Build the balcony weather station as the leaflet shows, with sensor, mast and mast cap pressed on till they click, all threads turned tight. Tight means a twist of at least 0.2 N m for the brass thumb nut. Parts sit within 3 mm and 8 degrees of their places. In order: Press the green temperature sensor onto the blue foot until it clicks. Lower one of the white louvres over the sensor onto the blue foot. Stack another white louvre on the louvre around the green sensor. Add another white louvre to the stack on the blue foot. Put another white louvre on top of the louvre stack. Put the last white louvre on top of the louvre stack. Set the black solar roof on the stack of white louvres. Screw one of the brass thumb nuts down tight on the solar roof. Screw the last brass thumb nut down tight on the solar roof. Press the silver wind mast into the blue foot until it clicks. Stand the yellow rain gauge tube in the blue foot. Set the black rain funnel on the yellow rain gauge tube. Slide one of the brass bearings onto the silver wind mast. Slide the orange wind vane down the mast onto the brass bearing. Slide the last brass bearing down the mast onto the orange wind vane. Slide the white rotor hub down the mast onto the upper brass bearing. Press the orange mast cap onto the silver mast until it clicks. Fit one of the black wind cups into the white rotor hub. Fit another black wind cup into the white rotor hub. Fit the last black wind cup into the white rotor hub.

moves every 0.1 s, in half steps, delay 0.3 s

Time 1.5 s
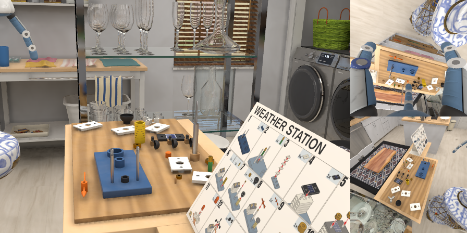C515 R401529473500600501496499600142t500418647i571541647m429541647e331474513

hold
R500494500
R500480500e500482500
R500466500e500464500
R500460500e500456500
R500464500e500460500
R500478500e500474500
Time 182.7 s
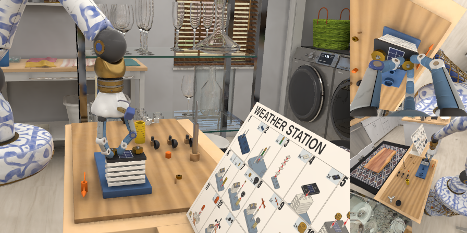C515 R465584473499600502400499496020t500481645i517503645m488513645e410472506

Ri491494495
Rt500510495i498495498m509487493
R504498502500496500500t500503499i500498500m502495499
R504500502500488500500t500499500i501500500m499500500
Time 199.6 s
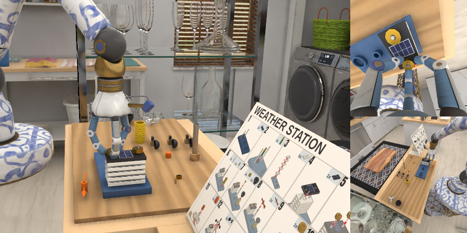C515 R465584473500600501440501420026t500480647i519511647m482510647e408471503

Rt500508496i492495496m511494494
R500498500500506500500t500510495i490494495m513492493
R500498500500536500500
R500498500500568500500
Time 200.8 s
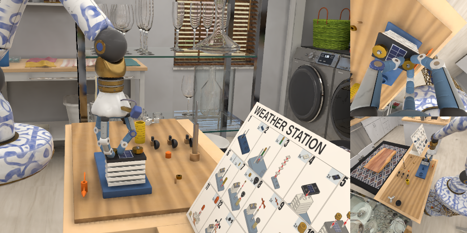C515 R465584473499600501404499471020t500482646i517503645m487513646e410472506

R498498501500580500500i480503492m511478489
R498498501500562500500i480505492m510476489
Ri479508492
Rt501513494i480508493
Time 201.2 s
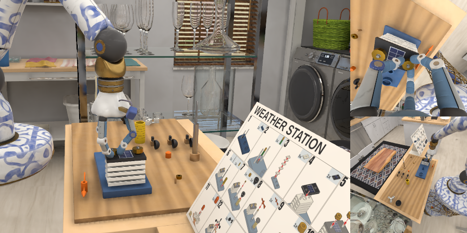C515 R465584473499600502400499493020t500482646i517502644m488514646e410472505

Rt501514493i485501494
Rt500511495i491498496m510483492
R502498503500496500500t500504499i496500499m503494498
R502500503500490500500t500499500i501500500m499500500
R501500504500472500500t500499500m498500500
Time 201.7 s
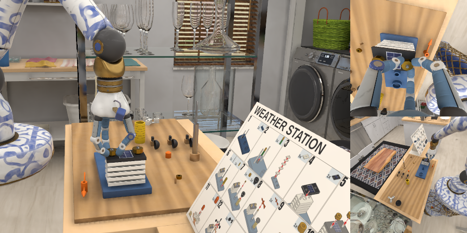C515 R465584473499600502401499512019t500481646i512509644m488514646e410472506

R499500503500450500500t500498500i501501500m498500500
R499500503500424500500t500498500m497500500
R500498500502404499500t500501500i503501502m498494501
R500498500502394499500t500501500m500493501
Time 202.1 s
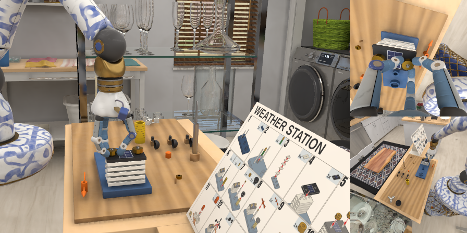C515 R465584473499600501400499502023t500479647i514509645m487515646e410472506

R499500498500400500500t500501500
R497500499500436500500i499498499m501498499
R500500500t500507497i492495496m508495495
Rt500512495i485491493m514492492
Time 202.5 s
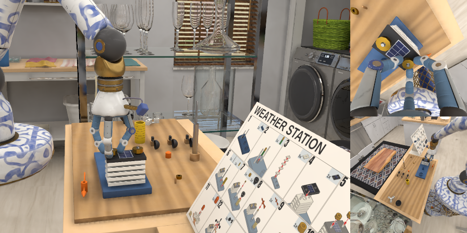C515 R465584473499600502420500440025t500478647i517511647m484511647e408471503

Ri487492494m513493493
hold
hold
R500498500500536500500
